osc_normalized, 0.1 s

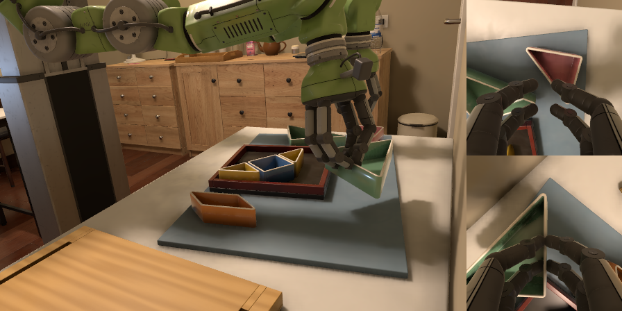R 722 -122 108, 23 -19 -95, -64 -77 0, 0, tips 18 -5 145, 18 8 145, -18 7 145, -18 -6 145. L 654 242 92, 0 0 -100, 100 6 0, 16, tips 19 16 147, 18 -16 147, -18 -16 147, -18 16 147. Base. Camera 858 -658 318, -50 80 -33, 86 50 -9

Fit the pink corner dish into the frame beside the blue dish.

[-0.049, 0.036, 0.009, -0.004, -0.001, -0.165, 1.00, 0.000, 0.000, 0.000, 0.000, 0.000, 0.000, 0.000, 0.000, 0.000, 0.000, 0.000, 0.000, 0.019, 0.046, -0.005, -0.002, 0.003, 0.301, 0.74, 0.000, 0.000, 0.000, 0.000, 0.000, 0.000, 0.000, 0.000, 0.000, 0.000, 0.000, 0.000, 0.000, 0.000, 0.000]
